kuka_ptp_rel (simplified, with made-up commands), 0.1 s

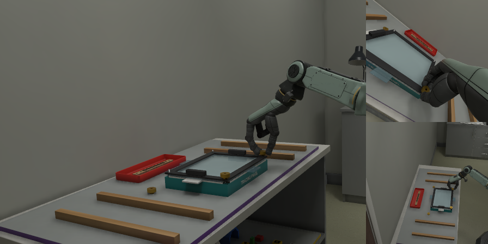R joints 51 14 92 18 -74 -31, 496 -400 80, 0 1 -100, 93 -36 0, 15, tips 19 39 149, 31 72 149, 9 74 149, -14 52 67. Torso joints 709. Base. Camera 451 879 370, 22 -96 -15, -97 -22 -6

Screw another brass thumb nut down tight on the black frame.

PTP_REL {A1 -1.75, A2 -0.90, A3 1.17, A4 -5.36, A5 1.21, A6 8.86}
GRIP(0.4)
